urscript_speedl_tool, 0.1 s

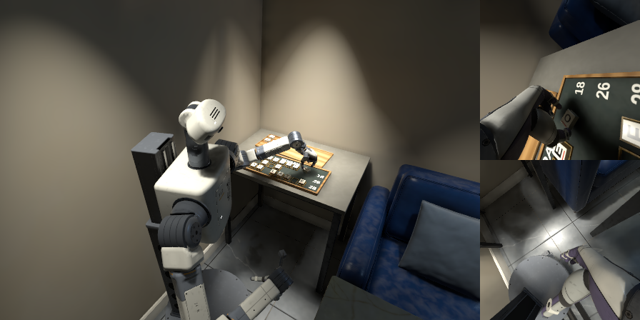R 75 1049 653, -65 62 44, 71 70 8, 96, tips 15 -12 123, 21 106 124, 4 106 125, -13 107 122, -28 104 102. L 370 859 1248, -5 99 16, -97 -1 -25, 27, tips 14 -18 124, 15 -76 126, 6 -43 73, -10 -41 63, -22 -40 57. Base. Camera 1672, -1 54 84, 100 2 0

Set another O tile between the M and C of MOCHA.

speedl(in_tool([0.000, 0.000, 0.000, 0.00, 0.00, 0.00]), a=5) # right
rq_move(0) # right
set_thumb([0.000, 0.000, 0.000]) # right
set_index([0.000, 0.000, 0.000]) # right
set_middle([0.000, 0.000, 0.000]) # right
set_ring([0.000, 0.000, 0.000]) # right
set_little([0.000, 0.000, 0.000]) # right
speedl(in_tool([-0.002, 0.001, -0.003, 0.09, 0.08, 0.71]), a=5) # left
rq_move(182) # left
set_thumb([0.000, 0.000, 0.000]) # left
set_index([0.000, 0.000, 0.000]) # left
set_middle([0.000, 0.000, 0.000]) # left
set_ring([0.000, -0.001, 0.010]) # left
set_little([0.000, 0.000, 0.000]) # left
set_base([0.000, 0.000, 0.00])
